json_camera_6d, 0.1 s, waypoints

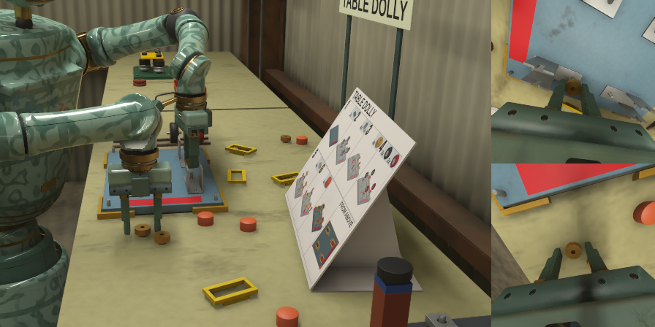R -194 118 1099, -2 94 33, 98 -4 18, 45. L -122 -8 1319, -2 94 33, -35 -32 88, 29. Base. Camera 495, 2 -94 -33
{"right": {"position": [-0.194, 0.118, 1.099], "rotation": [-0.181, -0.326, 0.928, 0.983, -0.042, 0.177], "gripper": 0.045}, "left": {"position": [-0.122, -0.008, 1.319], "rotation": [-0.935, 0.104, -0.339, -0.354, -0.315, 0.881], "gripper": 0.029}, "base": [0.000, 0.000, 0.000]}

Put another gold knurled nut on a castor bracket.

{"right": {"position": [-0.194, 0.118, 1.100], "rotation": [-0.181, -0.326, 0.928, 0.983, -0.044, 0.176], "gripper": 0.005}, "left": {"position": [-0.123, -0.009, 1.318], "rotation": [-0.938, 0.101, -0.333, -0.347, -0.314, 0.884], "gripper": 0.000}, "base": [0.000, 0.000, 0.000]}
